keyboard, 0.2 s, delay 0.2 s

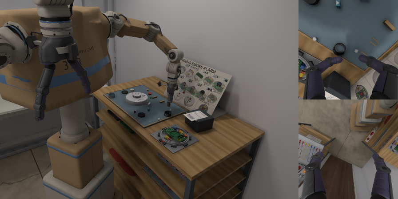R -181 243 463, 0 100 0, 44 0 90, 126, tips 0 -74 146, 0 74 147. L 156 640 1212, 0 100 -1, 26 1 97, 38, tips 0 33 134, 0 -22 131. Base. Camera 707, 2 45 89, 100 -5 0

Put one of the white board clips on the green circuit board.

L> d4 f2 w8 e7 x13 thumb 0 -3 0
